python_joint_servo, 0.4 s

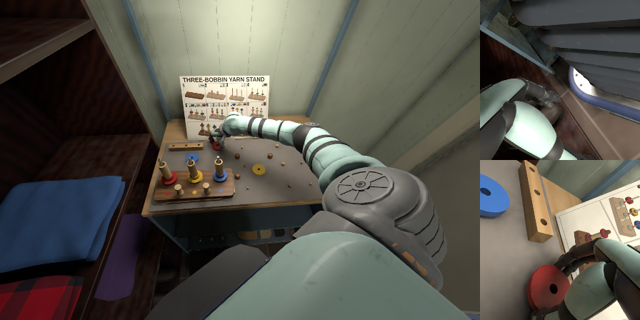R joints 49 50 -55 68 72 -45 26, 603 -303 852, 1 0 -100, 97 25 0, 51, tips 12 6 105, 20 69 105, 6 70 105. L joints -16 14 -31 42 -37 3 38, 40 246 466, -25 13 -96, -85 44 28, 81, tips 13 10 103, 18 -89 104, 3 -90 105. Torso joints 311. Base. Head -36 48. Camera 86 -47 1436, 50 -39 -77, -58 -81 4
right.servo_j([0.854, 0.873, -0.953, 1.181, 1.265, -0.789, 0.454])
right.gripper.move(0.051)
right.move_thumb(0.012, 0.006, 0.105)
right.move_index(0.020, 0.069, 0.105)
right.move_middle(0.006, 0.070, 0.105)
left.servo_j([-0.278, 0.246, -0.546, 0.730, -0.646, 0.059, 0.663])
left.gripper.move(0.081)
left.move_thumb(0.013, 0.010, 0.103)
left.move_index(0.018, -0.089, 0.104)
left.move_middle(0.003, -0.090, 0.105)
torso.move(0.311)
base.move(0.000, 0.000, 0.000)
head.move(-0.621, 0.836)

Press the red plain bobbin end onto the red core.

right.servo_j([0.886, 0.929, -0.944, 1.362, 1.212, -0.941, 0.690])
right.gripper.move(0.036)
right.move_thumb(0.014, 0.026, 0.103)
right.move_index(0.019, 0.058, 0.104)
right.move_middle(0.005, 0.060, 0.103)
left.servo_j([-0.279, 0.246, -0.546, 0.730, -0.646, 0.060, 0.663])
